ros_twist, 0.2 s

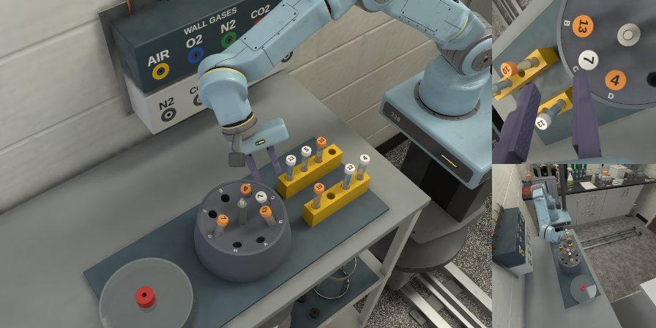R 678 12 182, -5 51 -86, 89 -36 -27, 30. Base. Camera 1033 479 966, -35 -50 -79, -82 58 -1

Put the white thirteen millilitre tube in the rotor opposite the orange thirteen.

twist: {linear: {x: -0.105, y: -0.044, z: -0.018}, angular: {x: -0.08, y: -0.29, z: -0.64}}
gripper: {position: 0.030}
cmd_vel: {linear: {x: 0.000, y: 0.000}, angular: {z: 0.00}}
